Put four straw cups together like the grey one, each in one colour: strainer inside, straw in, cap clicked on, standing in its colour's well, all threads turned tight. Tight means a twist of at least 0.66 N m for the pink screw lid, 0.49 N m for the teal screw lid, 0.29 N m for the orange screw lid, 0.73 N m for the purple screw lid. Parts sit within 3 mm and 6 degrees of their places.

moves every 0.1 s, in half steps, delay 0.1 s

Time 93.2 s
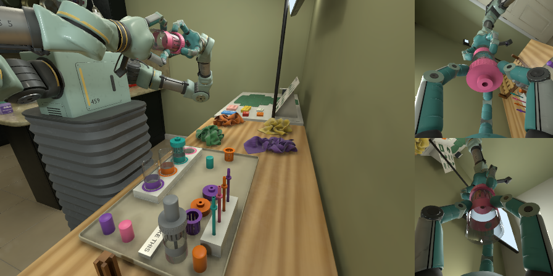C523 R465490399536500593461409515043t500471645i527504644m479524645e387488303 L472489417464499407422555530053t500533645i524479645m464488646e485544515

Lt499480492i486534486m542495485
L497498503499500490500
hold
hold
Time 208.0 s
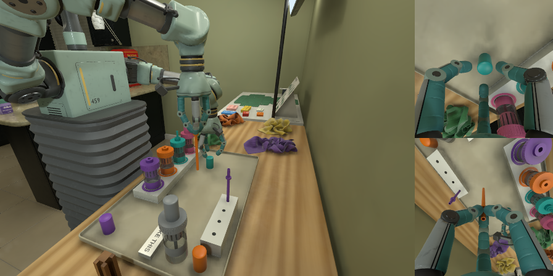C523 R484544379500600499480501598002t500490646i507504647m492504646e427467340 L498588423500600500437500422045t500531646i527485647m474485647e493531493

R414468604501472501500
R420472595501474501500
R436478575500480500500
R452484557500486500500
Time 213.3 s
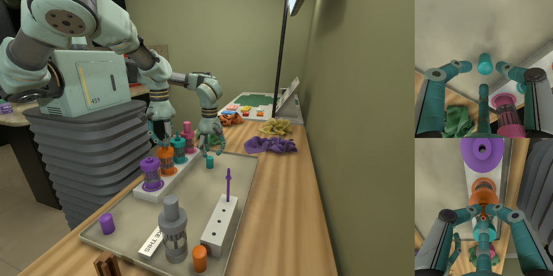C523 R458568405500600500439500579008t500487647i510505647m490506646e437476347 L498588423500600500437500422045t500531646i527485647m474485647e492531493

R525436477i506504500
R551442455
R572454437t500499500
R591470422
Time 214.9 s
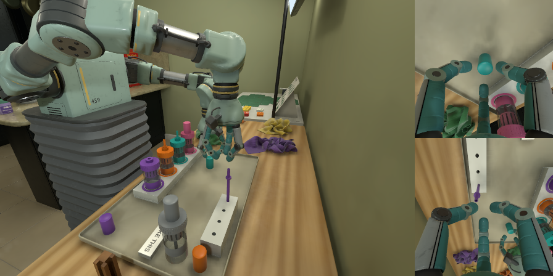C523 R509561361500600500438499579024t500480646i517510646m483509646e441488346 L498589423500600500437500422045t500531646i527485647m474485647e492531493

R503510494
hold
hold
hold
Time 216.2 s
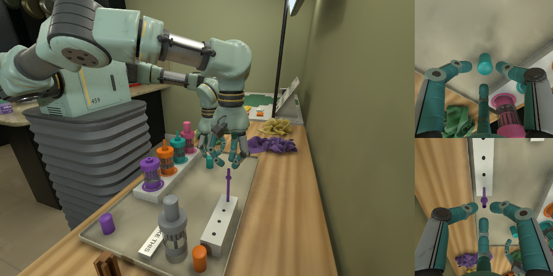C523 R511563360500600500438500579024t500480646i517510646m483509646e442490346 L498588423500600500437500422045t500531646i527485647m474485647e493531493

R496532501
R497536500
R496534501
R494528500
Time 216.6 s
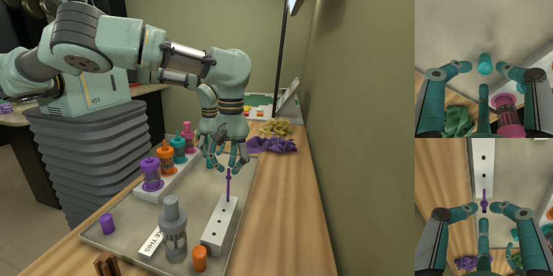C523 R511568360500600500438500579024t500480646i517510646m483509646e442492346 L498588423500600500437500422045t500531646i527485647m474485647e492531493

hold
hold
R496500501
hold
hold
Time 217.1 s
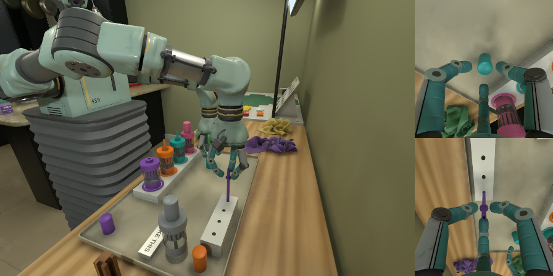C523 R510571360500600500438500579024t500480646i517510646m483509646e443494345 L498588423500600500437500422045t500531646i527485647m474485647e492531493

Rt500505500i496498500m504498500
R497500500
Ri496498500m504498500
Rt500505500i496498500m504498500
Ri496498500m504498500
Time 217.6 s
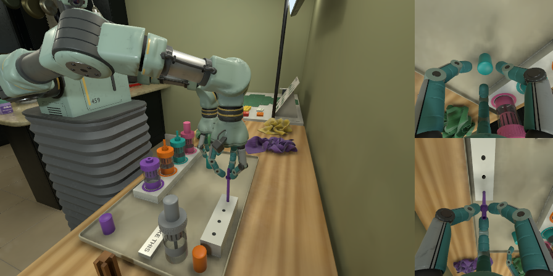C523 R510572360500600500438500579015t500485646i514508646m486508646e443495345 L498588423500600500437500422045t500531646i527485647m474485647e493531493

Rt500504500i496498500m504498500
Rt500505500i496498500m504498500
Ri496497500m504498500
Rt500500499i499499499m501499499
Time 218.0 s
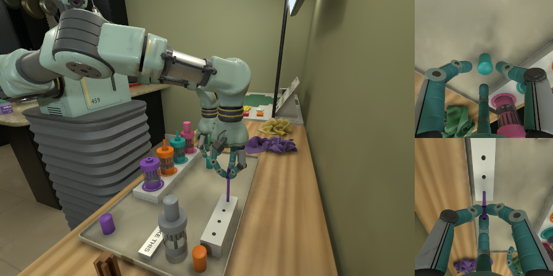C523 R511572360500600500438500579006t500490647i510506647m490506647e443495345 L498588423500600500437500422045t500531646i527485647m474485647e493531493

R496494501t500504497i493496495m507496495
R496478501t500509494i487493491m513493491
R496456501t500513493i484491490m516491490
R496428501m515492491
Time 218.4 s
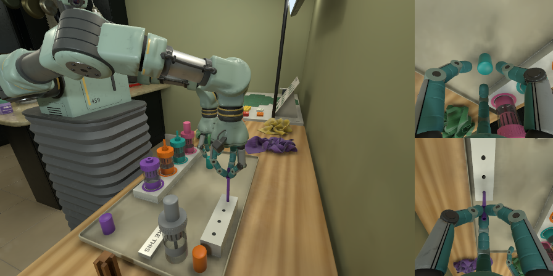C523 R510570360500600500438500579003t500491646i509505646m492505646e443493345 L498588423500600500437500422045t500531646i527485647m474485647e493531493

R494412503500498500500t500511494
R486412505
R470422512499494501500
R441434525499490501500
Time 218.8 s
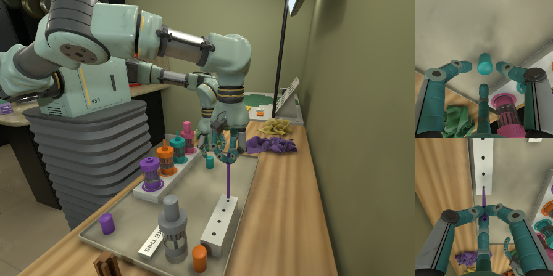C523 R510559361500600500438500578002t500492645i509505646m492505646e441487346 L498588423500600500437500422045t500531646i527485647m474485647e493531493

R414442537501488501500
R394450548501486501500e442434462
R383456553501486501500
R378462555500484500500
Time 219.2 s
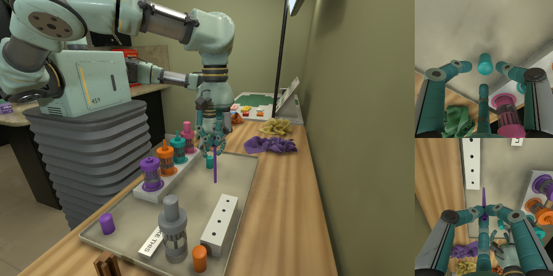C523 R499549366500600500433500575002t500492645i509505646m492505646e434477341 L498588423500600500437500422045t500531646i527485647m474485647e493531493

R377464556500484500500
R380466556500484500500
R381466555501484501500
R387468552501486501500
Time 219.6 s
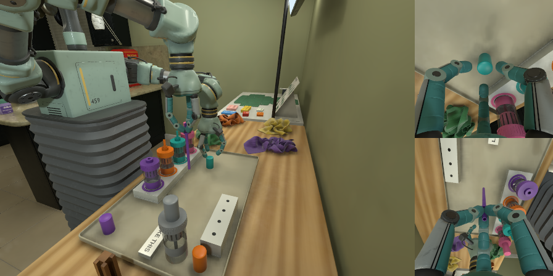C523 R477543376501600500426501567002t500492645i509505646m492505646e421465335 L498588423500600500437500422045t500531646i527485647m474485647e493531493

R398470547500488503500
R418476539500490503500
R441482528
R466490516501496501500
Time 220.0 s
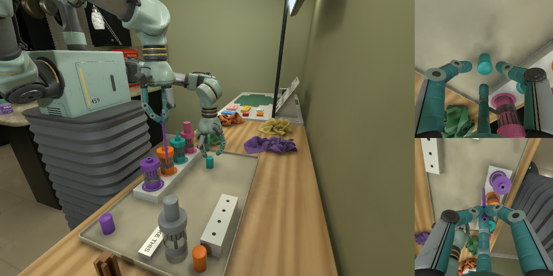C523 R461538383500600500422500562002t500492645i509505646m492505646e415461333 L498588423500600500437500422045t500531646i527485647m474485647e493531493

R483494508
hold
hold
hold
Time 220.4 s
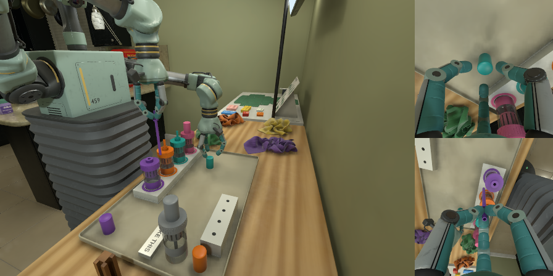C523 R459538385500600500421500561002t500492645i509505646m492505646e415461333 L498588423500600500437500422045t500531646i527485647m474485647e493531493

R486500500
R476502498
R460504496
R453504495
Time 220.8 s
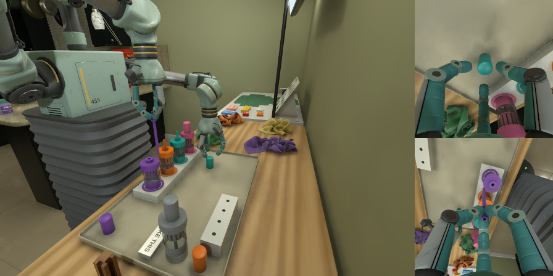C523 R457538385499600500421499561002t500492645i509505646m492505646e414461332 L498588423500600500437500422045t500531646i527485647m474485647e493531493

R456504495
R466502496500498500500
R479506498500486500500
R489510500500472500500
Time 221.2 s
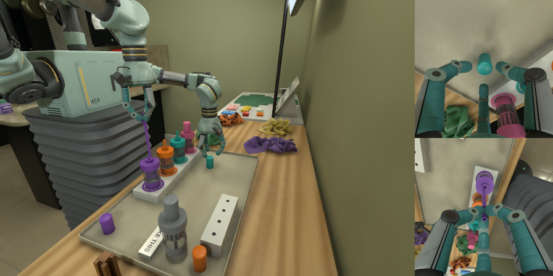C523 R450539384500600500420500560002t500492645i509505646m492505646e410461329 L498588423500600500437500422045t500531646i527485647m474485647e493531493

R494514500500462500500
R497514500500460500500
R497508500500472500500i484493491
R499504501500484500500
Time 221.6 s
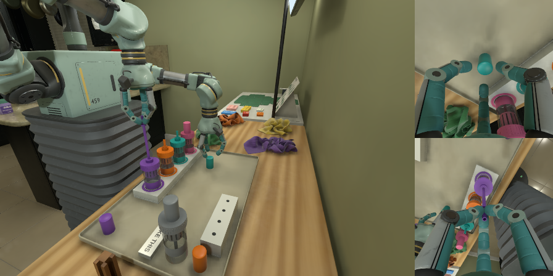C523 R450542384500600500409500542002t500492645i509505646m492505646e411462328 L498588423500600500437500422045t500531646i527485647m474485647e493531493

hold
R497498503
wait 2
R497512500
R497530500e514512500
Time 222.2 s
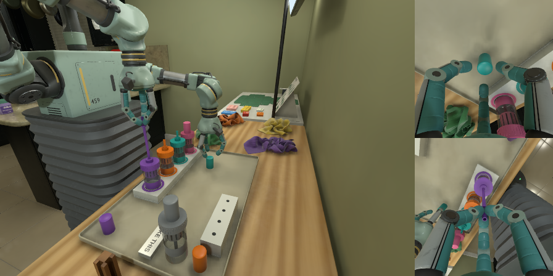C523 R450542384500600500408499540002t500492645i508505646m492505646e412463328 L498588423500600500437500422045t500531646i527485647m474485647e493531493

R497556500
R499574501
R499588501
R497592503
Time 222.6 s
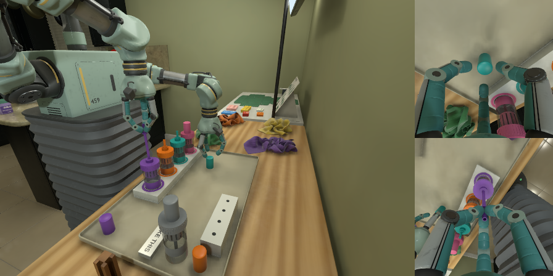C523 R450551384499600500408499540002t500492645i508505646m492505646e416468328 L498588423500600500437500422045t500531646i527485647m474485647e492531493

R496584501t500510495i485492490
R496570501
R497552500
R497538500
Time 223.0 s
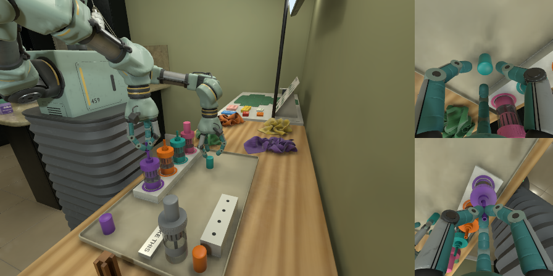C523 R449565384499600500408499540002t500491646i508505646m492504646e422476327 L498588423500600500437500422045t500531646i527485647m474485647e492531493

R499522501
hold
hold
hold
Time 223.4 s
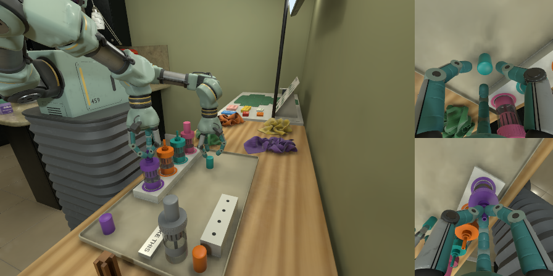C523 R450569384499600500408499540002t500491646i508505646m491504646e423478327 L498588423500600500437500422045t500531646i527485647m474485647e492531493

R497496500t500508496i488494493m512494493
R497494500t500503499i496498498m504498498
Rt500499500i501500500m499500500
R497492500t500498500i502501500m498501500
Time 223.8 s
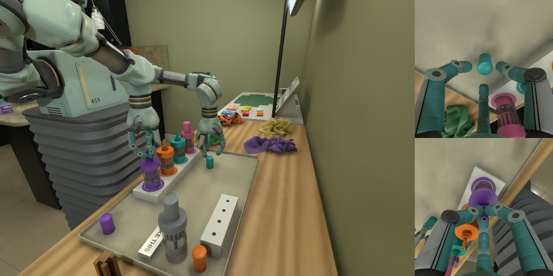C523 R450569384499600500408499540005t500490646i509505646m491505646e423477327 L498588423500600500437500422045t500531646i527485647m474485647e492531493

R497478500t500497500i502502500m497502500
R497462500t500496500i503502500m497502500
R492450491t500488500i510506500m490506500
R485452478t500482500i515508500m486509500
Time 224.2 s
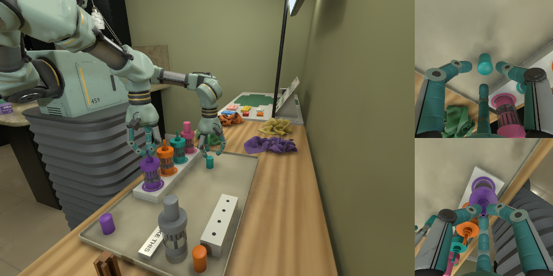C523 R449564383500600500408500540015t500484646i513508646m486507646e420475327 L498588423500600500437500422045t500531646i527485647m474485647e492531493

R474472455e449484466
R464496433500502500500e438498452
R454524414m496502500
R449542405
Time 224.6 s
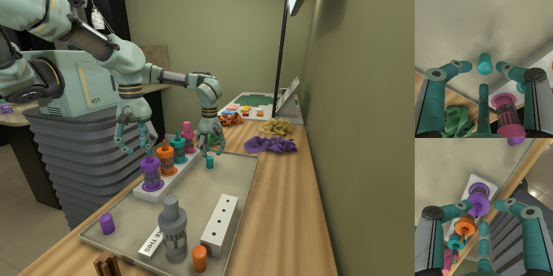C523 R445562374500600500409500541043t500470646i526515646m475515646e411473320 L498588423500600500437500422045t500531646i527485647m474485647e492531493

R446556402500502500500i501501500e420568421
R447564404e416594417
R449570405e412608421
R450572410499502499500e408600435
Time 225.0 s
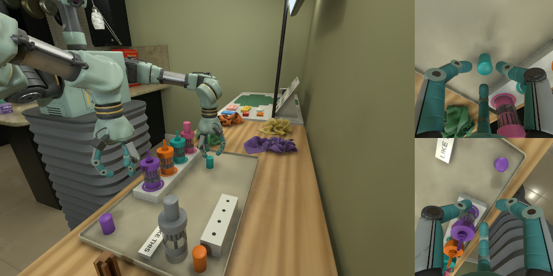C523 R437571360500600501409499541045t500470646i527515646m474515646e400481310 L498588423500600500437500422045t500531646i527485647m474485647e492531493

R455574421e416594450
R462572434497502500500e432580463
R474560455
R484546474
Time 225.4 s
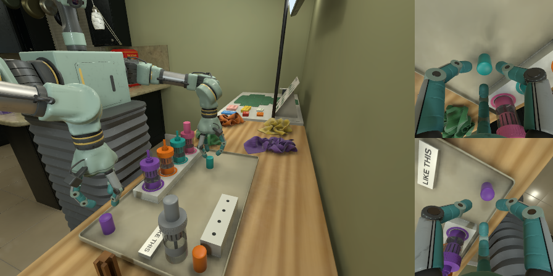C523 R430583346500600501409500542045t500470646i527515646m473515646e385498300 L498588423500600500437500422045t500531646i527485647m474485647e493531493

R493528490e494528494
hold
hold
hold
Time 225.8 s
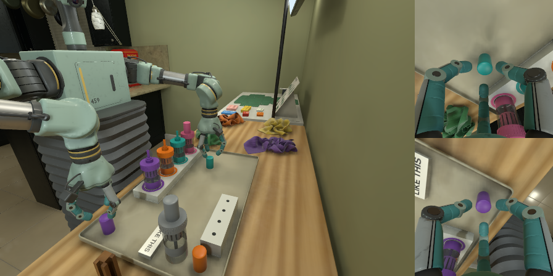C523 R429588344500600500409500542045t500470646i527515646m473515646e382503299 L498588423500600500437500422045t500531646i527485647m474485647e492531493

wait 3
R501496504
hold
hold
R498498504
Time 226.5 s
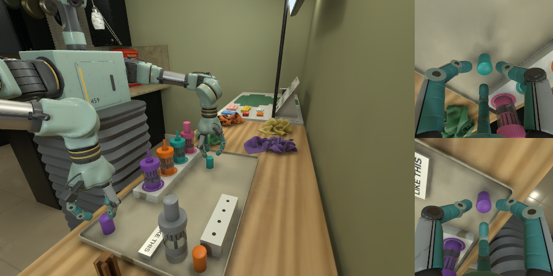C523 R429588344500600500409500542045t500470646i527515646m473515646e383503299 L498588423500600500437500422045t500531646i527485647m474485647e493531493

hold
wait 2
R499506501
R499518501
R499532501
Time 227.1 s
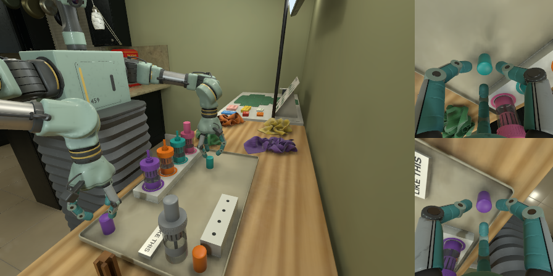C523 R429589344500600500409500542045t500470646i527515646m473515646e383504299 L498588423500600500437500422045t500531646i527485647m474485647e493531493

R499538501
R498536504
R500526503
R498514504
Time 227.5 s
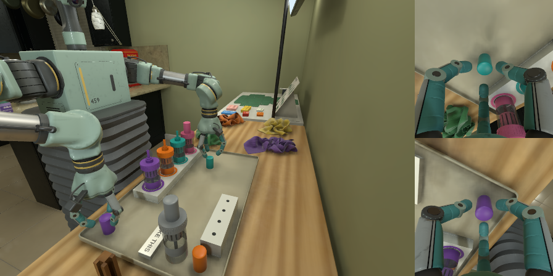C523 R430596344500600500409500542045t500470646i527515646m473515646e385508299 L498588423500600500437500422045t500531646i527485647m474485647e493531493

R499506501
hold
hold
hold
Rt500503500i497498500m503499500 L499508501
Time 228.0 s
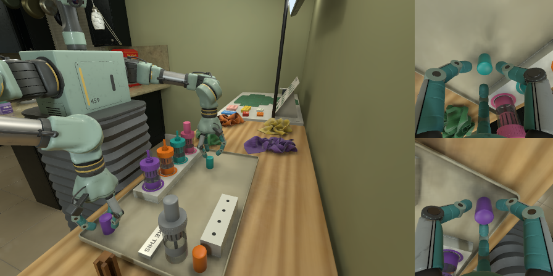C523 R429597344500600500409500542045t500470646i527515646m473515646e385508299 L498588423500600500437500422045t500531646i527485647m474485647e493531493

R500498503t500504500i496498500m503498500 L499518501
L499532501
Rt500504500i496498500m503498500 L499538501
Rt500504500i496498500m503498500 L499536501
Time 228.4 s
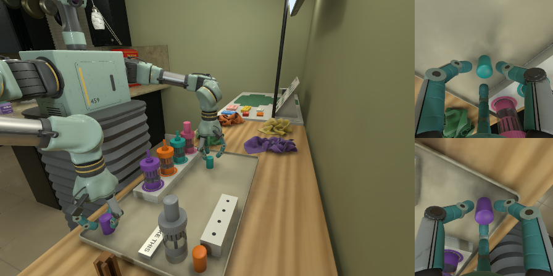C523 R430597344500600500409500542037t500474646i523513646m477513646e385508299 L498593423500600500437500422045t500531646i527485647m474485647e492533493

R497498503t500504500i496498500m503498500 L497528503
Rt500504500i496498500m503498500 L497516503
R497498503t500504500i496498500m503498500
Rt500504500i496498500m503498500
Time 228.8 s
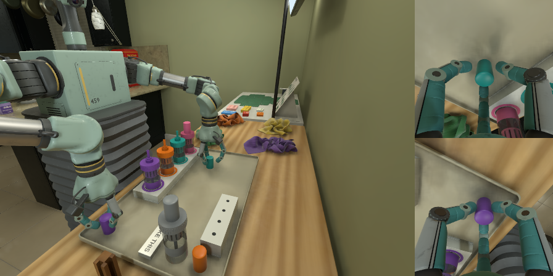C523 R430597344500600500409500542029t500479646i519511647m479512646e385508299 L497597423500600500437500422045t500531646i527485647m474485647e491536493

Rt500503499i495497498m505497498
Rt500512494i484490491m516491492 L500496503
R499494501t500520489i475485483m526486484
R499476501t500521488i473484481m527485482
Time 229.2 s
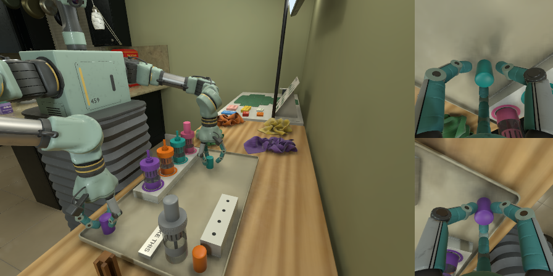C523 R429597344500600500409500542025t500480646i518510646m481511646e385508299 L498597423500600500437500422045t500531646i527485647m474485647e491536493

R499450501i473485482
R500424503t500520489m525484483
R500406508m525484484e489448503
R508400526e508444509
